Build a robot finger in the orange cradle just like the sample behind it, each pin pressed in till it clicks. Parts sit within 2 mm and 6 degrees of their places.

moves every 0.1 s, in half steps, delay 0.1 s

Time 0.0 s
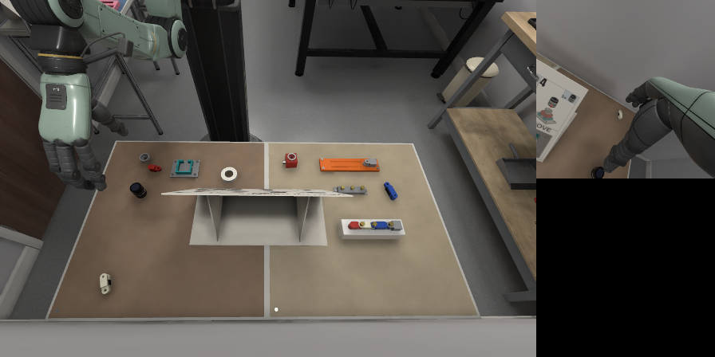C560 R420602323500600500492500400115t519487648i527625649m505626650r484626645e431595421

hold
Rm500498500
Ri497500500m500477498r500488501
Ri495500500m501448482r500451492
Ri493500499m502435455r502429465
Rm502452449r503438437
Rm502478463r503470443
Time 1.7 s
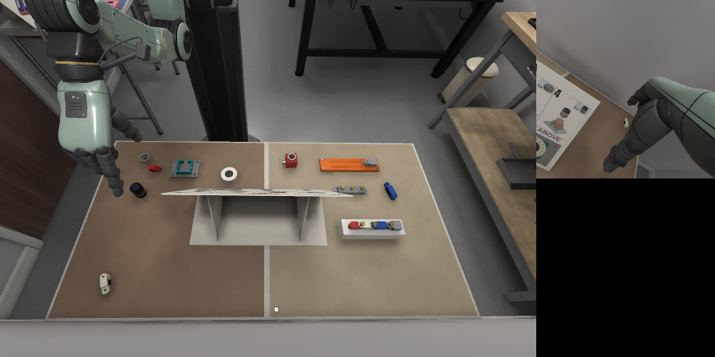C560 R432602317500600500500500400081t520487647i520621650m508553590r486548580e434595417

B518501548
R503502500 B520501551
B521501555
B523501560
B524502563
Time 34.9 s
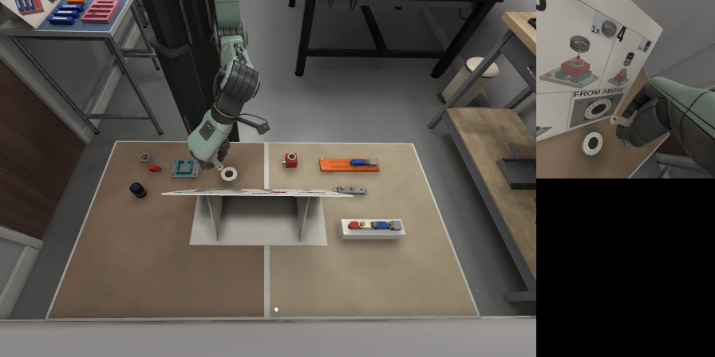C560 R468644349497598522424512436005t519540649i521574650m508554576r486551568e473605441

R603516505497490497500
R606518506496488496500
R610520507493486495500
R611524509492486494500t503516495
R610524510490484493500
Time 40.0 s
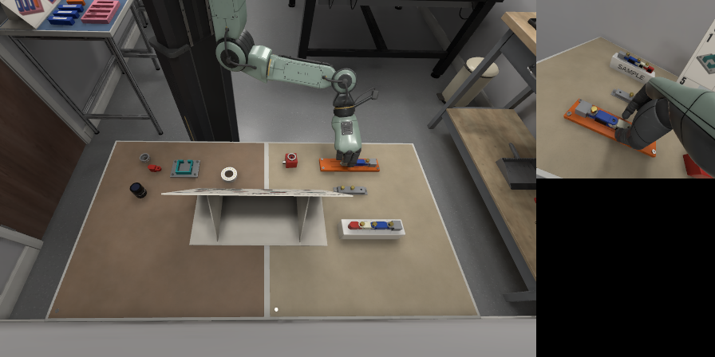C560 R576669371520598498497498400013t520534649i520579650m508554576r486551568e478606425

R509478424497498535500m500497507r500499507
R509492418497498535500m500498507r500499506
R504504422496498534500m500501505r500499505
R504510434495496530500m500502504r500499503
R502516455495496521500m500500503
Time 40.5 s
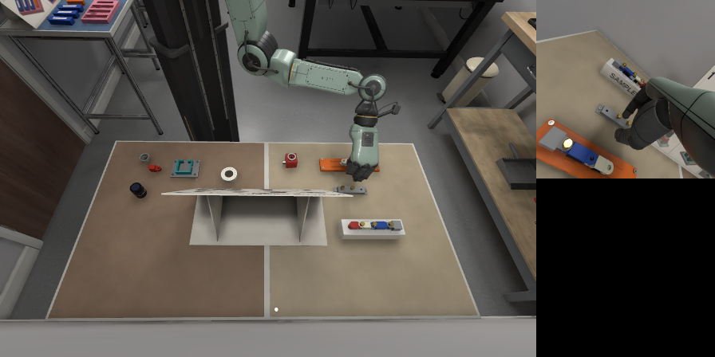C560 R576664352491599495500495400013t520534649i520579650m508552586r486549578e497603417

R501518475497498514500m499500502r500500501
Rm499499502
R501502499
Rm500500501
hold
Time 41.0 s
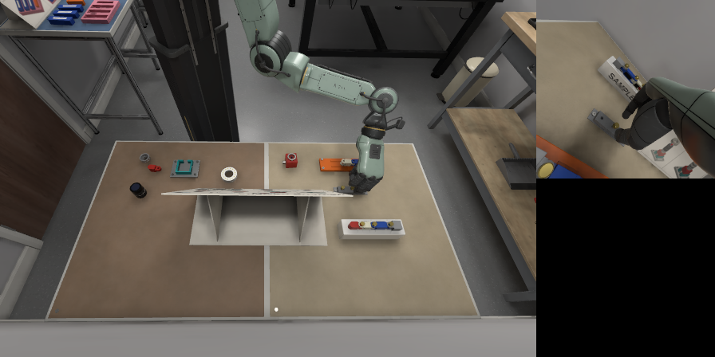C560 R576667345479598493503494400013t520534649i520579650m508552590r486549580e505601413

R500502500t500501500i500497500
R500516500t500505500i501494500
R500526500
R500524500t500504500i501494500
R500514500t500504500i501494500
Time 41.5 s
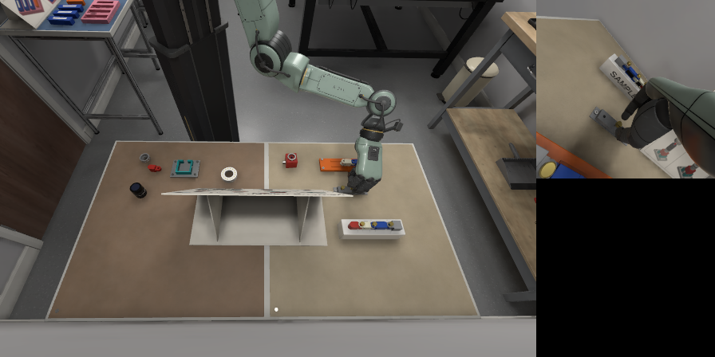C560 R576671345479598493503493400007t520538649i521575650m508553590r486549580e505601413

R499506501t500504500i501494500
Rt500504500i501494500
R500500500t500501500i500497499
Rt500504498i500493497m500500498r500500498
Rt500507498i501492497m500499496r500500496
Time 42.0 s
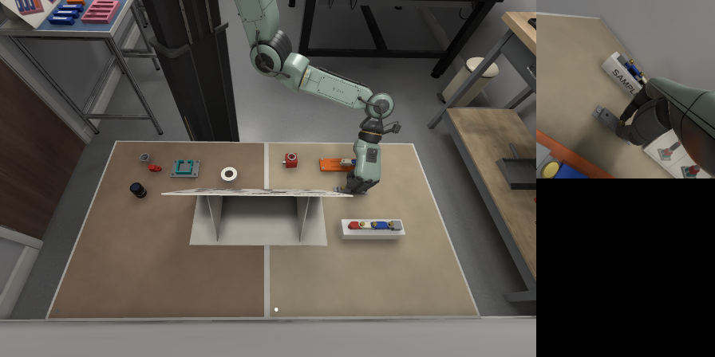C560 R576672345480598493503493400001t520541649i522570651m508553590r486549580e505601413

hold
Rt500508498i501492498m500500496r500500496
R499492501t501507498m500500496r500500497
R500482500i501491497m500500496r500500497
R500472500m500500496r500501497
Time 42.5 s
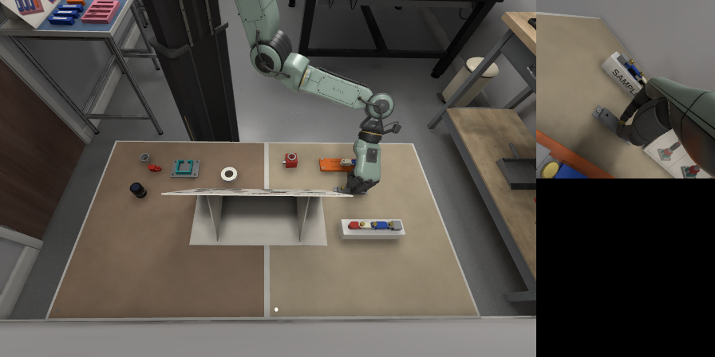C560 R576672345480598493503493400000t519542648i521569651m508552584r486549574e505601413

R500464506
R506464530i501492498m500500496r500501497
R512470557
R516482573t501508498m500500497r500501497
R515492578m500501497
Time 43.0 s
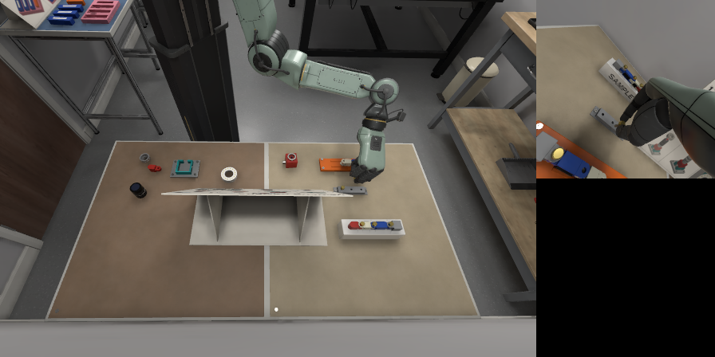C560 R577663351480598493503493400000t520541649i522568651m508552579r486550570e503602416

R515500576
R513504567m500501498r500501499
R510510546
R506514527
R504510513
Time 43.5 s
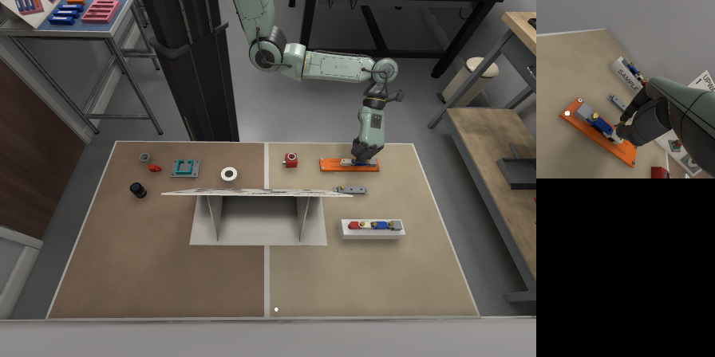C560 R581663370480598492503493400001t520541649i522568651m508554576r486551568e503602421

R501502504
hold
hold
R499502499
R500504497
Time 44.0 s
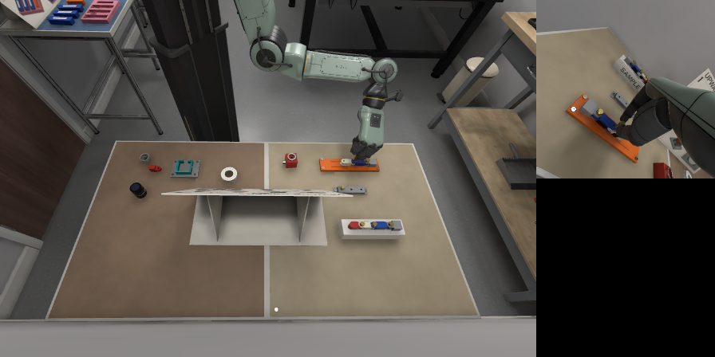C560 R581664371480598493503493400001t520541649i522568651m508554576r486551568e504602421

R500506497
R501506499
R500506500
R500508500
R500508500
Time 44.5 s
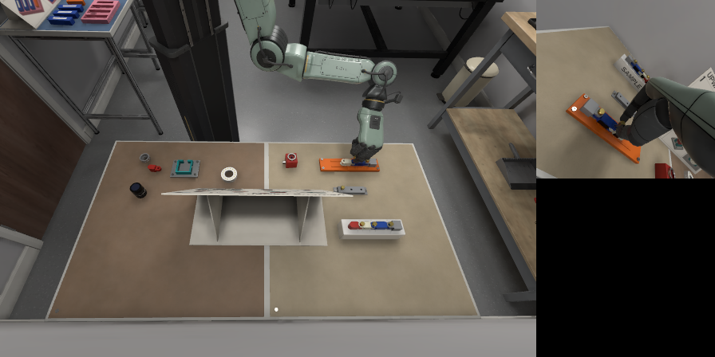C560 R581666371480598493503493400001t520541649i522568651m508554576r486551568e504602421

R500506500
hold
hold
hold
R500504500500500503500t501504499i501496499
Rt500499500i500499500
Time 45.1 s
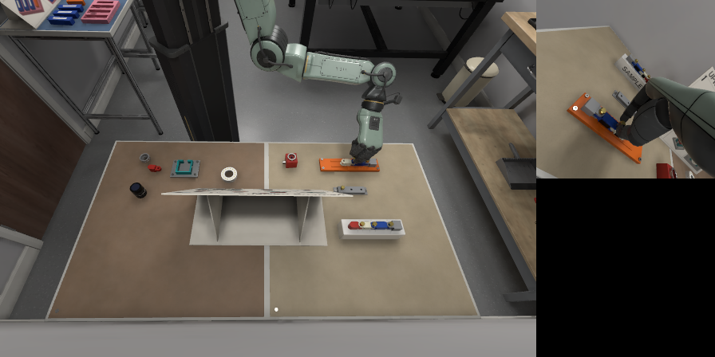C560 R582667371480598493503493400001t520541649i522568651m508554576r486551568e504602421

R500502500500500503500i500501500
Rt500499500
R500498500500500500500t500499500i500501500
R499494501500500497500t500499500i500501500
R498480504t500495500i499506500m500500501r500500501
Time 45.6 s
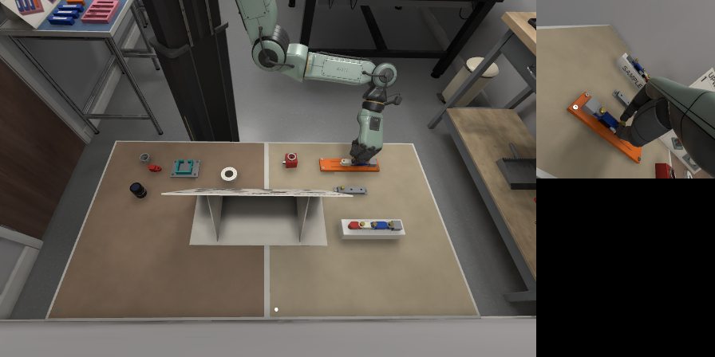C560 R581667371478597493503493400004t519539649i521570651m508554576r486551568e505602421

R500468508i499506499m500500502r500498505
R501476521t500497500m500499509r500499506
R499492531t500501500i500502500m500499506r500499506
R499506523500500500500m500499509r500499506
R500514508i500499500m500500506r500499505
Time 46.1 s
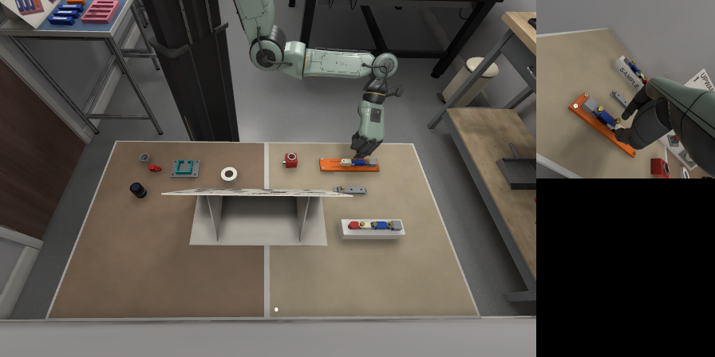C560 R581662375479598493503493400010t519535649i521576650m508553582r486550573e503602422

R501522501m500500506r500499504
R500524500
R500522500
R499520501r500500501
hold
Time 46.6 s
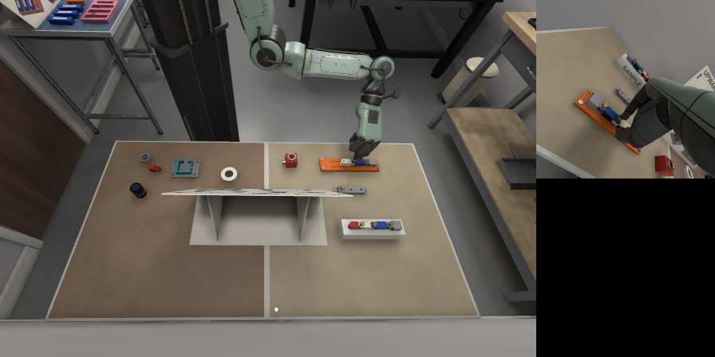C560 R581666376480598492502492400009t519537649i521576650m508552589r486549579e504602422

hold
R499498501i500498500
R499486501
R500486500
Ri500501500
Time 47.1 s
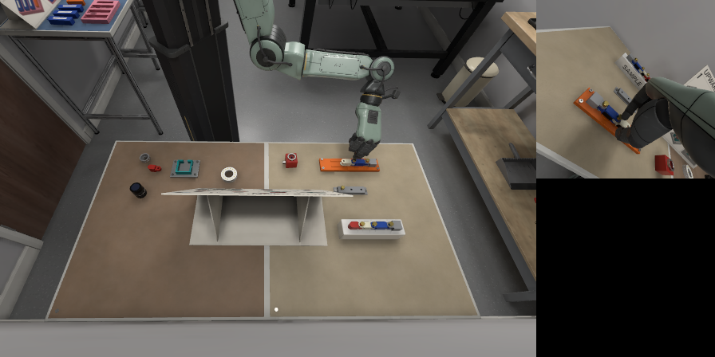C560 R581665376479598492503493400008t519537649i521575650m508552589r486549580e503602422

R499498499i500501500
hold
hold
hold
R476490495501502499500t500497500i499503500
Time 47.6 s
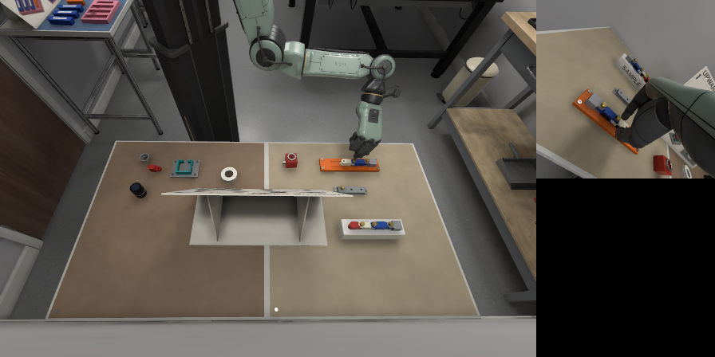C560 R581665376479598493503493400008t519537649i521575650m508553589r486549580e503602422

R447482487506504497500t500495500i499505500
R419480477510506496500i499505500
R404480469513506496500
R398482463514506498500
R400486462514506498500
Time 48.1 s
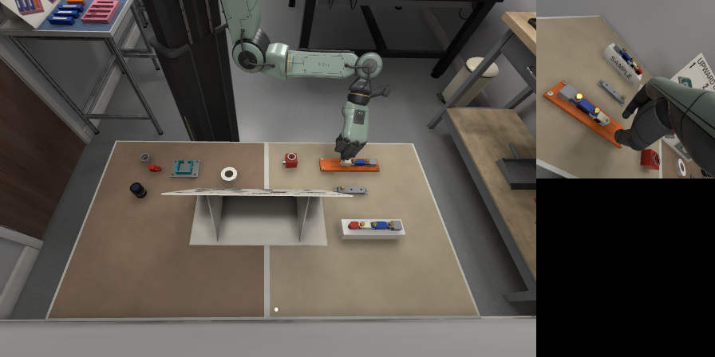C560 R565660372482598500499500400015t519532649i520580650m508553589r486549580e488605423

R401486464514506498500
R401486464514506498500
R401486464514506498500
R402486465514506498500
R406486467513506499500
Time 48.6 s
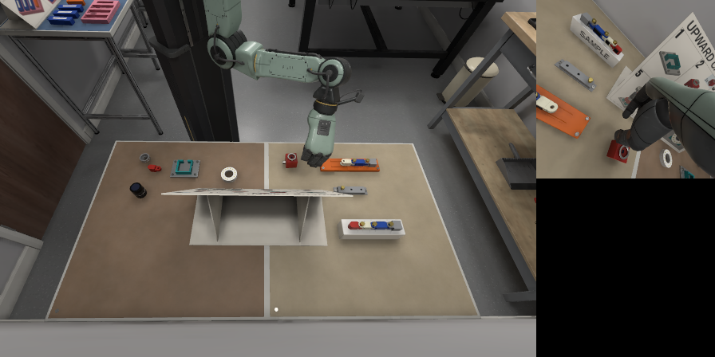C560 R538656362486598516494515401016t519532649i520580650m508553589r486549580e471606429

R411488471513506499500
R413490474511506500500
R413490474510504499500
R413490477508504500500
R413492480507504499500
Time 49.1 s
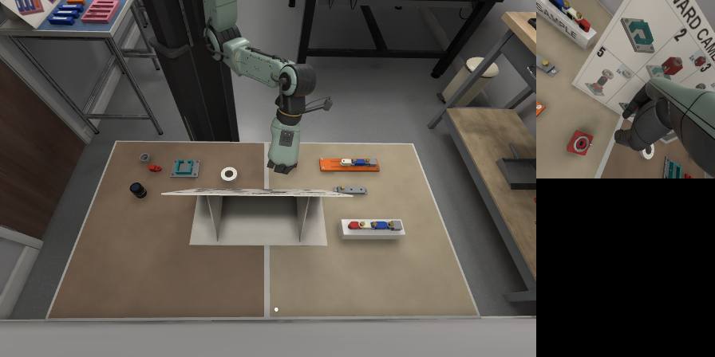C560 R513653355490595529490528405016t519532649i520580650m508553589r486549580e469605436

R413494482507502499500
R411496487503502500500
R408498489501502501500
R408502495500502500500
R409504499497502500500
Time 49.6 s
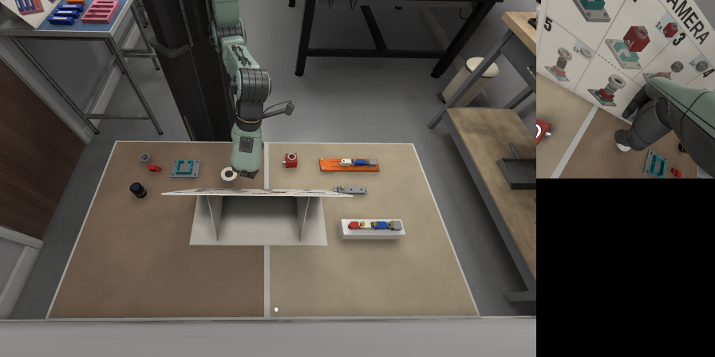C560 R489651351494594535488534407016t519532649i520580650m508553589r486549580e472605441

R411506504494500500500
R415508508493500501500
R417512511493500501500
R420512511490500501500
R424514513489500500500
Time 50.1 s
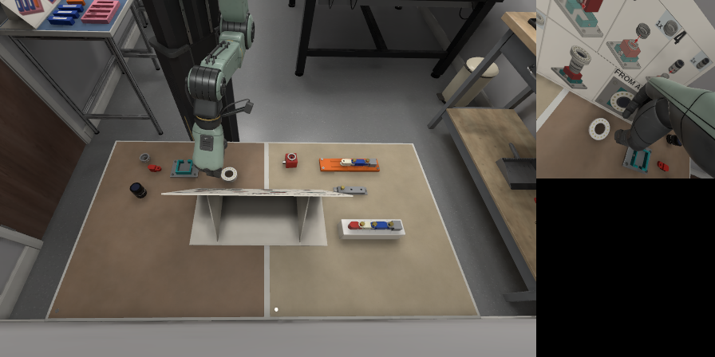C560 R465653352496595531488530405016t519532649i520580650m508553589r486549580e479604447

R426514514490500501500
R426514517489500502500
R426516517487500501500
R427516518487500501500
R427516518487500501500
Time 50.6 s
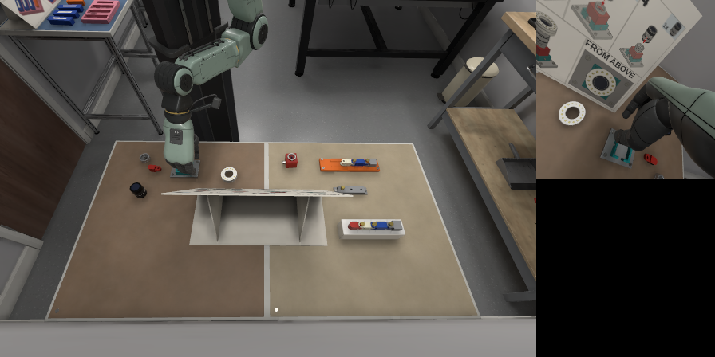C560 R444657356497598520489519403016t519532649i520580650m508553589r486549580e489603447

R427518518487498501500
R427518518487500501500
R423520520487500501500
R419522521486500499500
R416524521486500499500
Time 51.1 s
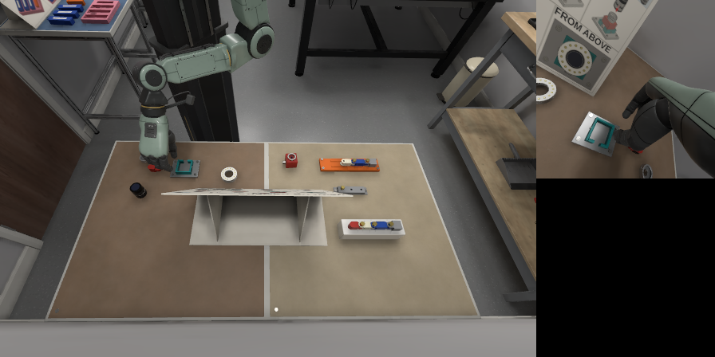C560 R423662360498600507489507401016t519532649i520580650m508553589r486549580e492604437

R420526519487502501500
R434524514492502500500
R456518508496502498500
R476510503
R492504500499500501500
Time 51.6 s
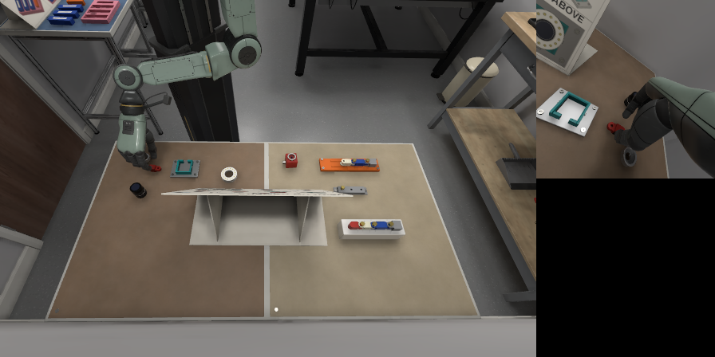C560 R404668364500600496488496401016t519532649i520580650m508553589r486549580e483606428

hold
hold
R501516501
R501530501
R500530500
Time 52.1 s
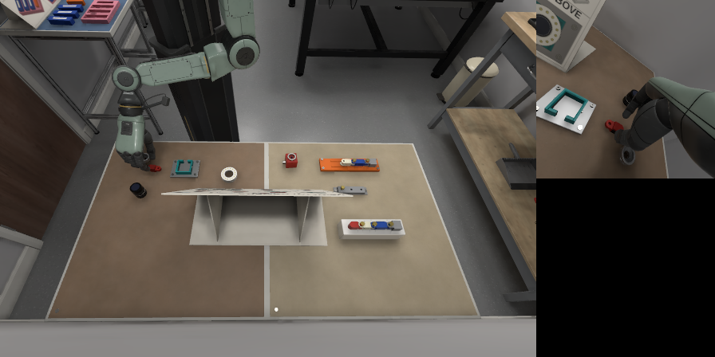C560 R403670364500600495489495401016t519532649i520580650m508553589r486549580e482606428

R500522500
R500516500
R500510500
R500504500
R500502500
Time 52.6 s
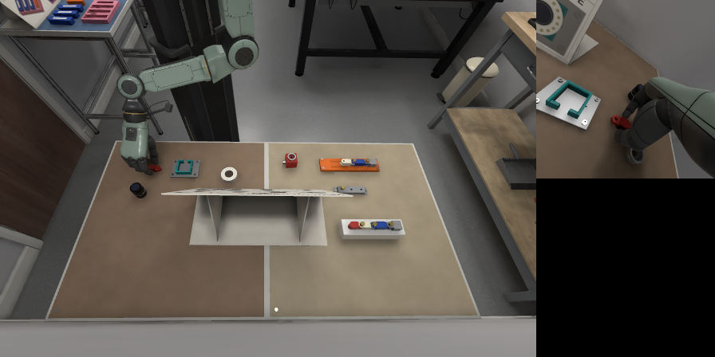C560 R403676364500600495488495401016t519532649i520580650m508553589r486549580e481606428

hold
hold
Rt500503500i500497500
Rt500506500i501494500
hold
Rt500505500i501494500
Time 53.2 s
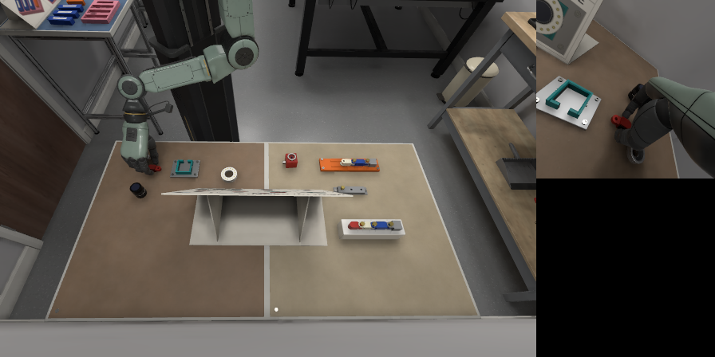C560 R403676364500600495488495401012t519534649i520578650m508552589r486549580e481606428

Rt500504500i500494500
Rt500502499i500497499
Rt501507498i501492497m500500498r500500498
Rt501513496i502487495m500500496r500500496
Rt502515495i503486495
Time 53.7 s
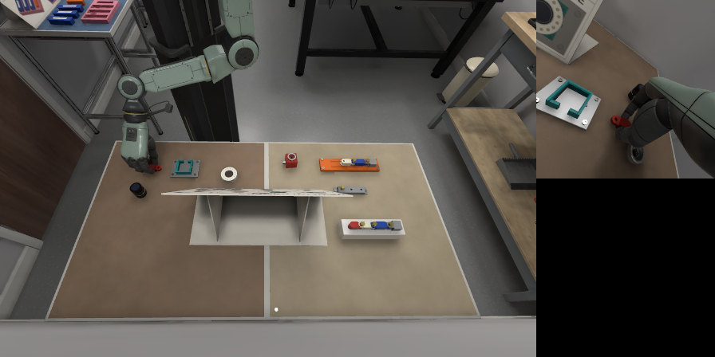C560 R403676364500600495488495401007t519537649i521573650m508553589r486549579e481606428

Rt501516496i502486496m500500496r500500496
Rt502515496m500500496r500500497
Rm500500496r500500497
Rm500500496r500501497
R500496500
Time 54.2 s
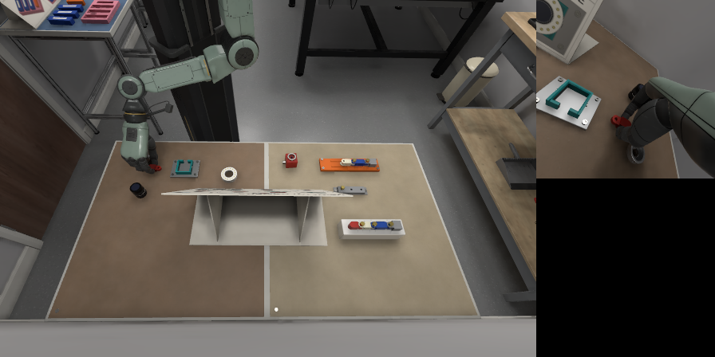C560 R403676364500600495488495401005t519539648i521573650m508553583r486549574e481606428

R500486500m500500496r500501497
R503470497503500500500
R516442488508498500500m500500497r500501497
R533418477516498499500m500501498
R552420471521498499500
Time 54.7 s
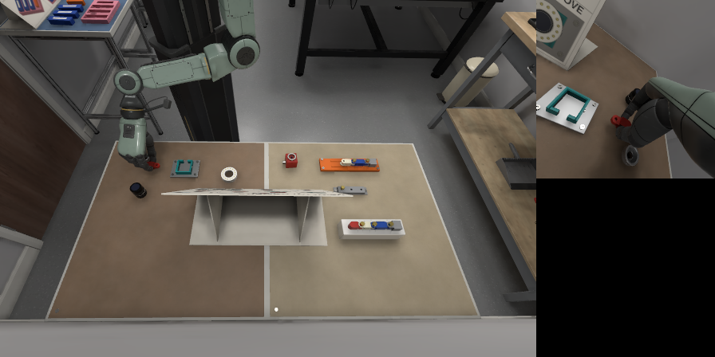C560 R405669363499600498489498401005t519539648i521573650m508553578r486550570e482606428

R566436466523498501500
R580456469520498501500
R589472475517498501500
R591482481514498498500
R593488482511498498500
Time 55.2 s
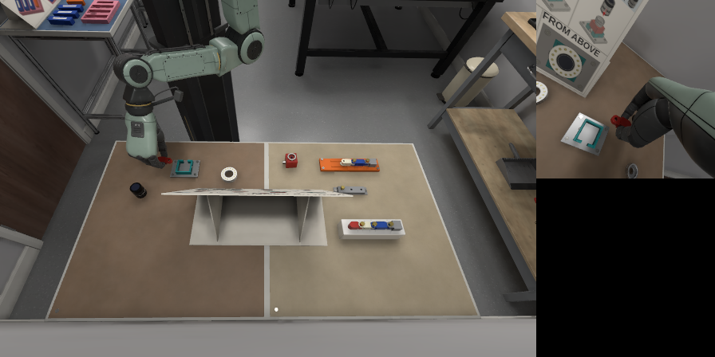C560 R424653356497598517490517402006t519539648i521573650m508554576r486551568e485605434

R591494484510498499500
R588496487510498499500
R587498488509500498500
R588498487506500497500
R588500489506500497500
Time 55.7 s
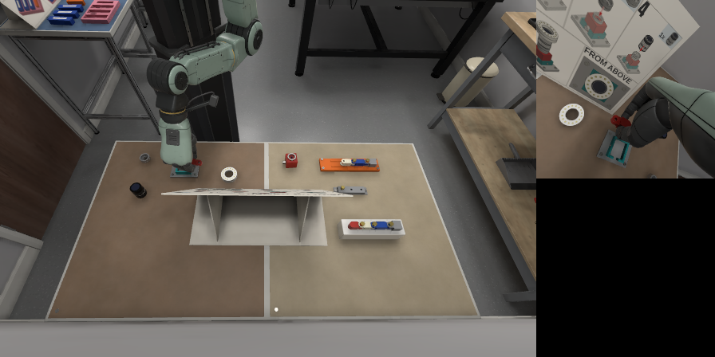C560 R449651352497596528491527404006t519539648i521573650m508554576r486551568e484604442

R590500491507500499500
R591500492
R594502492503498497500
R595502494503498497500
R595502494503500497500
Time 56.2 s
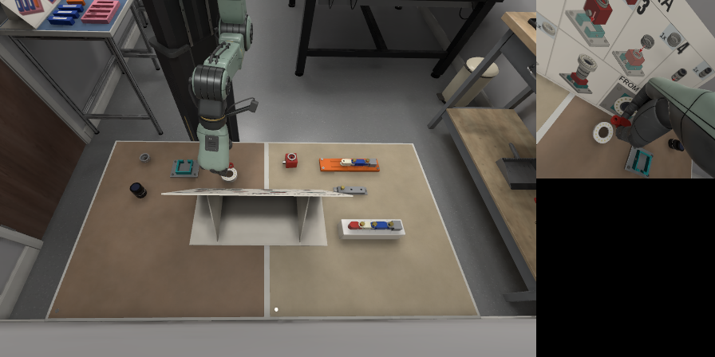C560 R474651350496594532491532406006t519539648i521573650m508554576r486551568e477604445

R596504498
R598506500499500499500
R597508505496500498500
R599508510494500497500
R598512515493498495500
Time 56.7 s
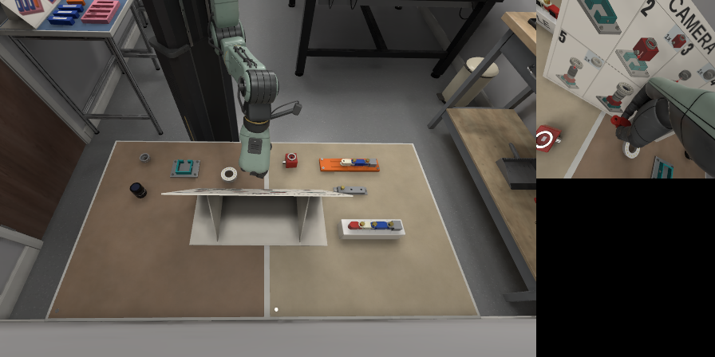C560 R500652350495595532491532406006t519539648i521573650m508554576r486551568e471605439

R597514519490498495500
R592516523487500495500
R588520528486500497500
R584522532485498495500
R582524536485498495500
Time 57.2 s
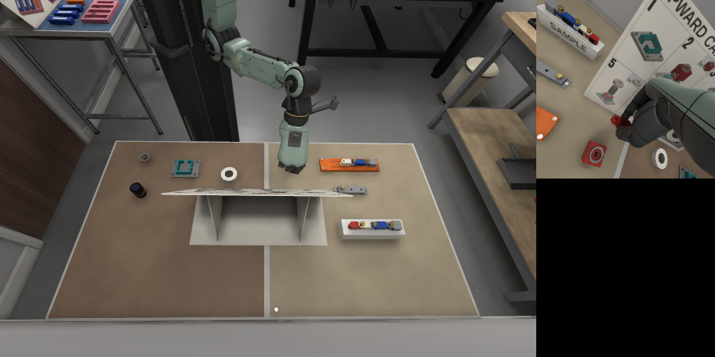C560 R526656356496598522492521403006t519539648i521573650m508554576r486551568e467605435

R583526537485500495500
R582530539483500497500
R582532539483498497500
R578534540485498495500
R571534535486498497500
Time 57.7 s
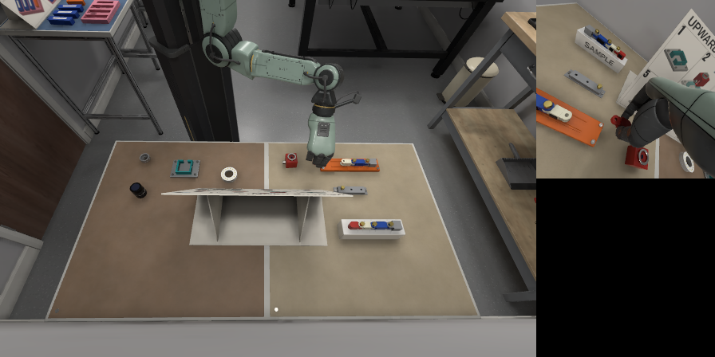C560 R549664365498600505493505400006t519539648i521573650m508554576r486551568e469606429

R556532525490498498500
R538526514494498497500
R520514506
R504504502
hold
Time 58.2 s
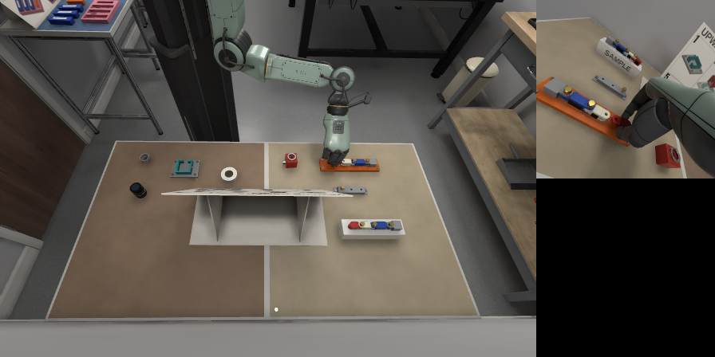C560 R562671371500600496495496400006t519539648i521573650m508554576r486551568e476606426

hold
R500500500
R501504499
R501508499
R500510500
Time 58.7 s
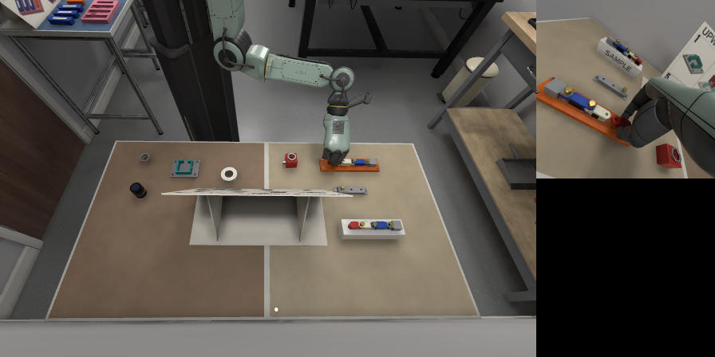C560 R562671371501600496495497400006t519539648i521573650m508554576r486551568e476606426

R501510501
R506506500
R508502500
R508502500
R510500499
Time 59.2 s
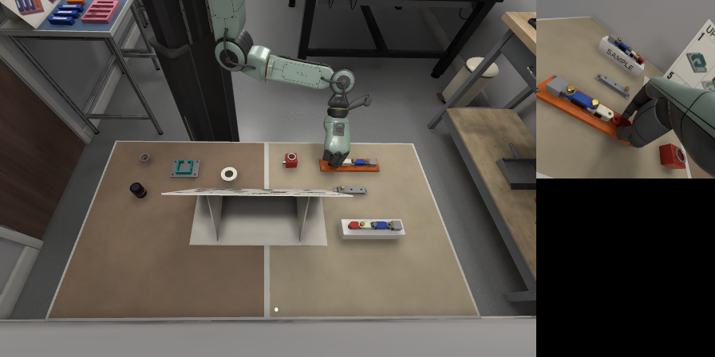C560 R563673371501600496495497400006t519539648i521573650m508554576r486551568e478606425

R511500500
R510502502
R508500500
R508500500
R511500500
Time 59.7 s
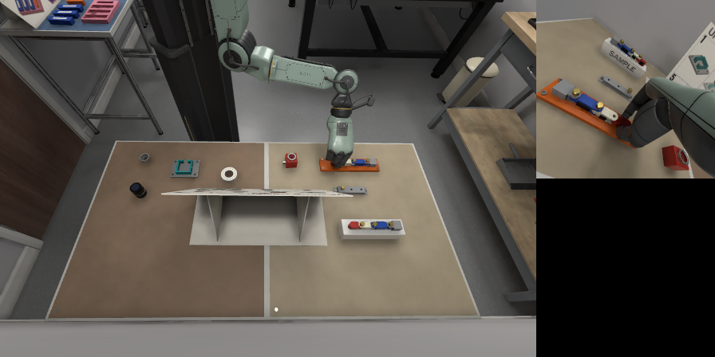C560 R566673371501600496495496400006t519539648i521573650m508554576r486551568e480606425

R511500500
hold
hold
R500500500
hold
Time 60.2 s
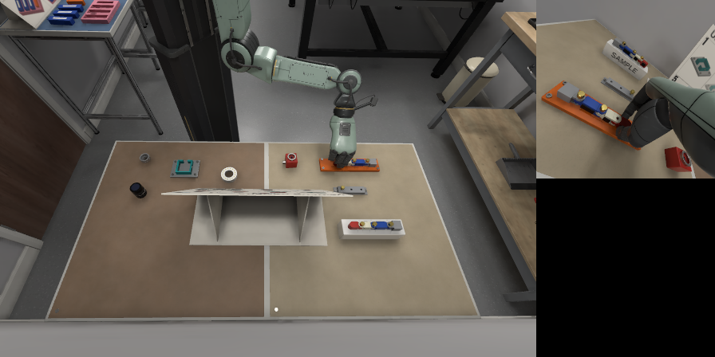C560 R568673371501600496495496400006t519539648i521573650m508554576r486551568e482606424

Rt502513496i502487495m500500499r500501499
R500500500500500503500t501506498i501494498
Rt500499500i500501500m500500501r500499500
R500500500500500503500m500500501r500499501
Rt500499500i500501500
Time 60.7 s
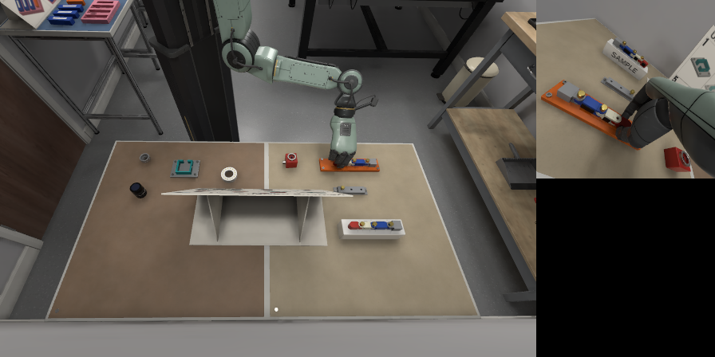C560 R568673371499600496495496400008t519538648i521574650m508554576r486551568e483606424

R500500500500500503500
Rt500498500i499502500
R503498500t500496500i499504500
R503494500
R500482500t501498500m500500502r500499504
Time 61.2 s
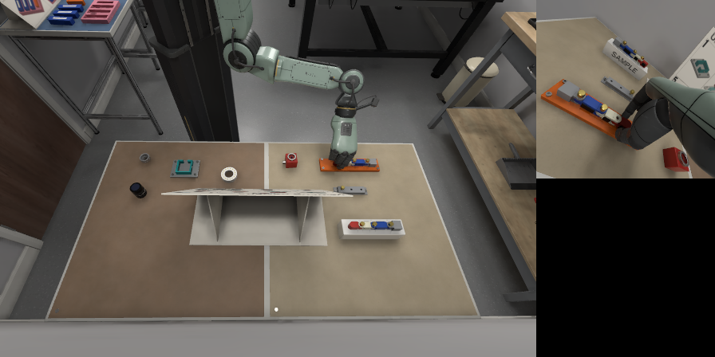C560 R568673371498600496495496400012t519534648i520577650m508554577r486551568e484606424

R499468499m500498508r500499506
R499462479500498506500m500499505r500498508
R502464449498496513500m500497506r500499506
R501474428498496515500m500499504r500499505
R502490419498496515500m500499504
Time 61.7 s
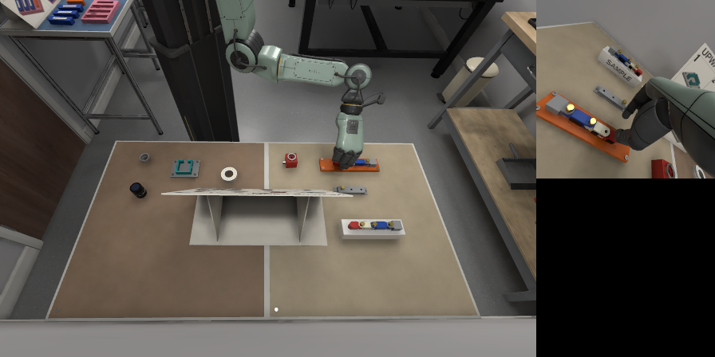C560 R568664364492600495497495400013t520533648i520579650m509551584r486549577e486605423

R502502422497494514500r500500502
R501510431498494513500m499501502
R501516450498496510500m499501502
R500518470495498507500
R499514487496498504500m500501502
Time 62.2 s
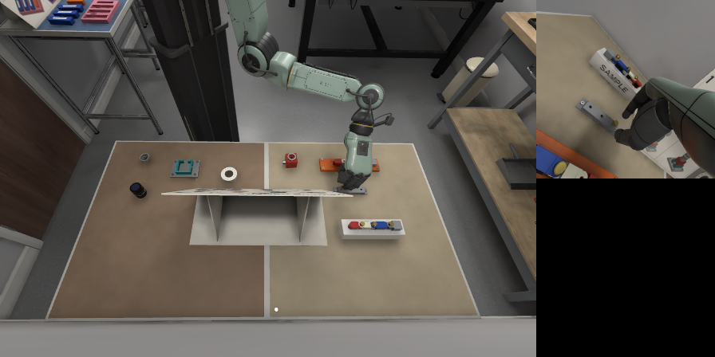C560 R568666346480598494502494400013t520533648i520579650m508552588r486549579e496603416

R500506497m500501502
hold
hold
R500514500i500498500
R501528501t500504500i501495500
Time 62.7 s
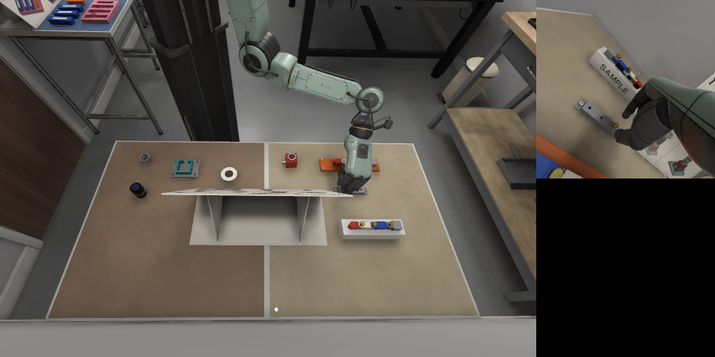C560 R568668345479598493503493400014t520533648i520579650m508552590r486549580e497603416

R501526501i501494500
R500514500t500504500i501494500
Rt499504500i500494500
Ri500494500
R500500500t500504500i501494500
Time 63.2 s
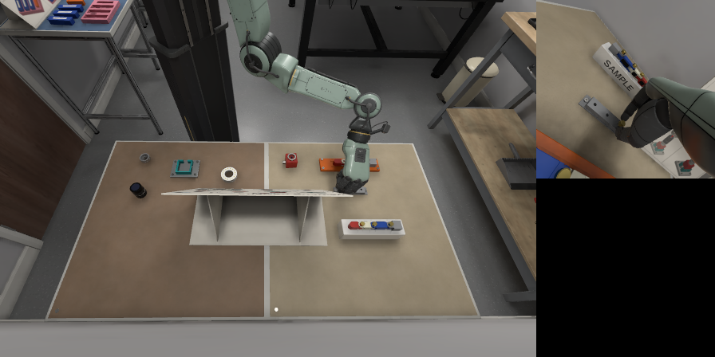C560 R568672345479598493503493400005t519538649i521571651m508553590r486549580e498603416

R500502500t500504500i500499499
Rt500504500
Rt501502499i501494498m500500499
R500498500t501505498i502489498m500500496r500500497
R500492500t501506498r500500496
